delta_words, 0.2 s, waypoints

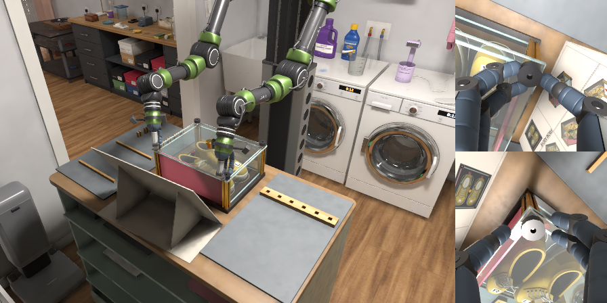R -271 718 1130, -1 100 6, -14 -6 99, 45, tips 0 -32 146, 12 31 147, -12 31 147. L -9 720 948, 1 100 3, -33 3 -94, 16, tips 0 18 144, 12 -20 147, -12 -11 146. Base. Camera 1748, 0 55 83, 100 0 0

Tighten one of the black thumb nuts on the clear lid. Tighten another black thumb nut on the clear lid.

R right 2 up 3 tipaway 4 ccw 29 tipleft 1 open 7t500496500i500504500m500504500 L right 3 up 2 near 1 tipaway 0 open 3t500502500i500498500m500497500 B500500500
